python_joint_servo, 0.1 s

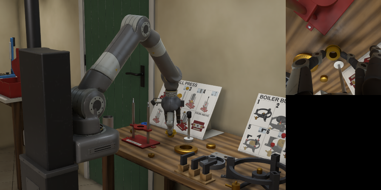R joints -10 41 7 93 -18 52 -37, 645 163 74, 3 3 -100, 74 67 4, 44, tips 0 -35 176, 30 114 166, 0 32 178, -30 113 166. Torso joints 718. Base. Camera -641 -1217 654, 61 76 -21, 78 -62 0
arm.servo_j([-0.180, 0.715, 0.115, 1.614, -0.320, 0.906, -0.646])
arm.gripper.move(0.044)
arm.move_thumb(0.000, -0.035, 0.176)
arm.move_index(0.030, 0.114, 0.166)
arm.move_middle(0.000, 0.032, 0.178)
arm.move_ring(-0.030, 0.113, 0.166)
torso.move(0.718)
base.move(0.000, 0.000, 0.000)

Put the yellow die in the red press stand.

arm.servo_j([-0.179, 0.675, 0.117, 1.604, -0.332, 0.967, -0.668])
arm.gripper.move(0.029)
arm.move_thumb(0.000, -0.027, 0.174)
arm.move_index(0.030, 0.109, 0.169)
arm.move_middle(0.000, 0.019, 0.175)
arm.move_ring(-0.030, 0.108, 0.170)
